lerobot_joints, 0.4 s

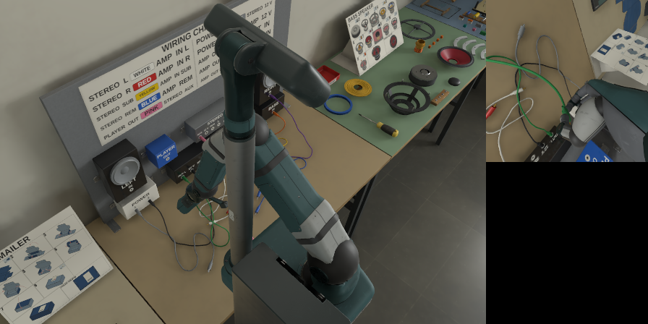R joints -95 43 117 -12 -90, 50 527 180, 56 47 -68, -82 25 -51, 1, tips 18 35 106, 19 57 108, 7 45 63. Torso joints 803. Base. Camera -373 -164 1326, 44 46 -77, 72 -69 0
{"j1.pos": -94.7, "j2.pos": 43.3, "j3.pos": 116.8, "j4.pos": -11.9, "j5.pos": -90.1, "grip.pos": 1, "thumb_x.pos": 17.9, "thumb_y.pos": 34.6, "thumb_z.pos": 106.5, "index_x.pos": 18.6, "index_y.pos": 56.5, "index_z.pos": 107.8, "middle_x.pos": 6.5, "middle_y.pos": 45.0, "middle_z.pos": 63.0, "t1.pos": 803.2, "forward.pos": 0.0, "left.pos": 0.0, "turn_left.pos": 0.0}

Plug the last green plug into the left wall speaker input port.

{"j1.pos": -104.4, "j2.pos": 45.2, "j3.pos": 103.2, "j4.pos": 4.4, "j5.pos": -95.8, "grip.pos": 0, "thumb_x.pos": 18.9, "thumb_y.pos": 45.1, "thumb_z.pos": 101.0, "index_x.pos": 20.5, "index_y.pos": 46.1, "index_z.pos": 101.4, "middle_x.pos": 6.5, "middle_y.pos": 44.8, "middle_z.pos": 63.3, "t1.pos": 803.1, "forward.pos": -0.2, "left.pos": 0.0, "turn_left.pos": 0.0}
